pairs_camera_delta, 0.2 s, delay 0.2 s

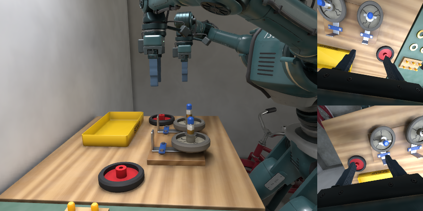R 102 -112 919, 3 97 24, -10 24 -97, 77. L -8 -73 674, 3 97 24, -10 24 -97, 73. Base. Camera 1137, -3 -97 -24

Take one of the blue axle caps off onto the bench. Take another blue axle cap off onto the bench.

R: position x=+11 y=+45 z=-42 rotation rx=+0.1 ry=+0.4 rz=+0.1 grip=-39 | L: position x=+75 y=+43 z=+17 rotation rx=+0.1 ry=+0.4 rz=+0.0 grip=-36 | base forward=+0 left=+0 turn_left=+0.0
